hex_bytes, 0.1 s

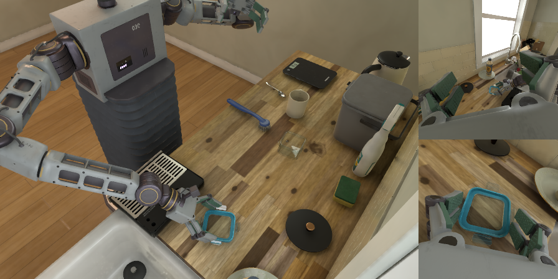R 5 848 424, 77 62 -12, -16 1 -99, 97. L 93 399 813, 3 14 -99, -94 -33 -7, 112. Camera 876, -1 74 67, 100 1 0

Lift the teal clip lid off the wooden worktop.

8AA7F477480080080039C7D87AD82B8127FD7A3000
